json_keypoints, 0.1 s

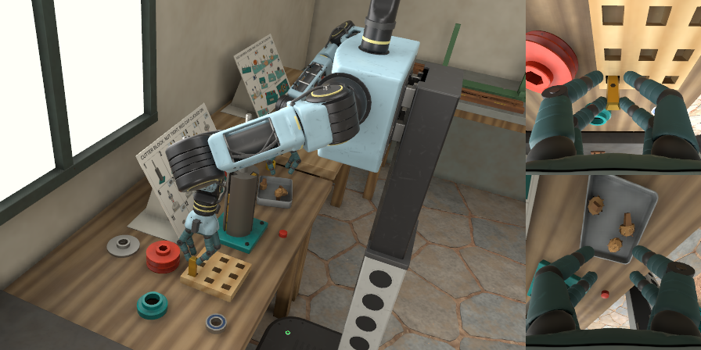R 295 -246 131, 0 0 -100, -81 -59 0, 44, tips 19 -30 131, 19 30 131, -19 30 131, -19 -30 131. L 358 210 74, 0 21 -98, -100 0 0, 23, tips 19 20 131, 19 -20 131, -19 -15 129, -19 14 129. Base. Camera -81 1073 954, 26 -80 -53, -92 -37 11
{"right": {"points": [295.8, -246.3, 250.7, 321.3, -227.6, 130.6, 269.4, -265.1, 130.8], "thumb": [18.6, -29.9, 131.3], "index": [18.6, 30.3, 131.3], "middle": [-18.6, 29.8, 131.0], "ring": [-18.6, -29.8, 130.8]}, "left": {"points": [357.8, 184.7, 191.8, 336.0, 209.8, 74.5, 379.1, 209.7, 74.4], "thumb": [18.6, 19.6, 130.9], "index": [18.6, -19.7, 131.2], "middle": [-18.6, -14.5, 129.3], "ring": [-18.6, 14.3, 129.4]}, "base": [0.0, 0.0, 0.000]}

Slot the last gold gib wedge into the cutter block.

{"right": {"points": [295.5, -246.2, 250.9, 321.1, -227.5, 130.8, 269.1, -265.1, 131.0], "thumb": [18.6, -29.7, 131.3], "index": [18.6, 30.1, 131.3], "middle": [-18.6, 30.0, 131.4], "ring": [-18.6, -30.1, 130.8]}, "left": {"points": [359.4, 183.5, 236.0, 337.1, 208.1, 118.7, 380.0, 209.0, 118.5], "thumb": [18.6, 19.5, 131.0], "index": [18.6, -19.5, 131.2], "middle": [-18.6, 1.1, 122.5], "ring": [-18.6, -1.3, 122.5]}, "base": [0.0, 0.1, 0.000]}
